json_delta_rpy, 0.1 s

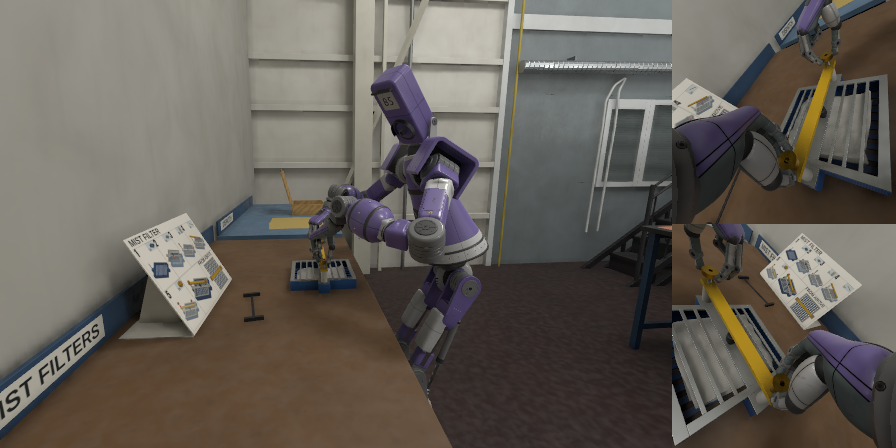R 416 -135 118, 0 0 -100, 87 50 0, 24, tips 16 26 124, 24 66 125, 5 64 125, -10 43 56. L 417 133 118, 0 0 -100, -71 71 0, 24, tips 14 -24 124, 24 -64 126, 7 -64 125, -10 -43 56. Base. Camera 481 1252 465, -9 -98 -19, -100 10 0

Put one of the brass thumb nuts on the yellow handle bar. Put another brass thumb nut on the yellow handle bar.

{"right": {"rotation": {"roll": -0.2, "pitch": 0.1, "yaw": 5.2}, "grip": 0.10}, "left": {"position": {"x": -0.3, "y": 0.3, "z": -0.1}, "rotation": {"roll": 0.0, "pitch": 0.0, "yaw": 2.0}, "grip": 0.10}}
